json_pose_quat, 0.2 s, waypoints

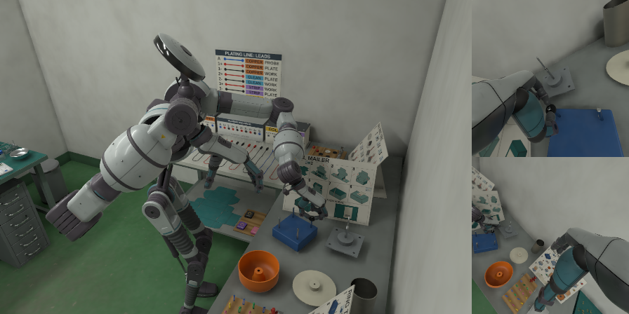R 348 -579 574, 1 0 -100, 100 0 1, 119, tips 21 -14 152, 30 130 154, 6 130 155. L 647 -165 108, 1 0 -100, -99 17 -1, 9, tips 25 -36 134, 26 -76 136, 9 -56 79. Base. Camera 460 -1360 1127, -11 86 -51, 99 11 -3
{"right": {"position": [0.348, -0.579, 0.574], "rotation": [0.001, 0.707, 0.708, 0.003], "gripper": 0.119, "thumb": [0.021, -0.014, 0.152], "index": [0.030, 0.130, 0.154], "middle": [0.006, 0.130, 0.155]}, "left": {"position": [0.647, -0.165, 0.108], "rotation": [0.005, -0.644, 0.765, -0.003], "gripper": 0.009, "thumb": [0.025, -0.036, 0.134], "index": [0.026, -0.076, 0.136], "middle": [0.009, -0.056, 0.079]}, "base": [0.000, 0.000, 0.000]}

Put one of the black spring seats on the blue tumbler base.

{"left": {"position": [0.647, -0.165, 0.091], "gripper": 0.000, "thumb": [0.025, -0.041, 0.132], "index": [0.027, -0.072, 0.134]}}
